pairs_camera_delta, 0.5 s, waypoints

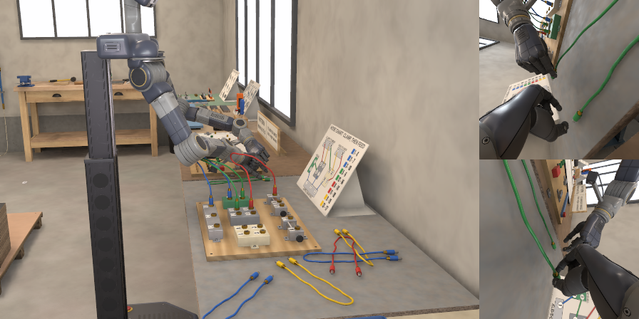R 81 70 2220, 71 68 18, 7 -32 94, 1, tips 12 36 124, 17 59 126, 6 44 63, -10 42 56, -22 42 51. L 114 43 2342, 61 78 14, -2 -17 99, 13, tips 15 -27 124, 15 -67 125, 6 -43 74, -10 -40 66, -21 -39 59. Base. Camera 1524, -1 -97 -25

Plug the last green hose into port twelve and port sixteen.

R: position x=+0 y=+1 z=+0 grip=-1 thumb thumb_x=+5 thumb_y=+17 thumb_z=-5 index index_x=+2 index_y=-16 index_z=-6 middle middle_x=+0 middle_y=+0 middle_z=-1 ring ring_x=+0 ring_y=+1 ring_z=+0 little little_x=+0 little_y=+0 little_z=+0 | L: position x=+0 y=+0 z=+0 rotation rx=+0.1 ry=+0.0 rz=+0.0 thumb thumb_x=+0 thumb_y=+0 thumb_z=+0 index index_x=-1 index_y=+0 index_z=+0 middle middle_x=+0 middle_y=+0 middle_z=+0 ring ring_x=+0 ring_y=+1 ring_z=-1 little little_x=+0 little_y=+0 little_z=+0 | base forward=+0 left=+0 turn_left=+0.0
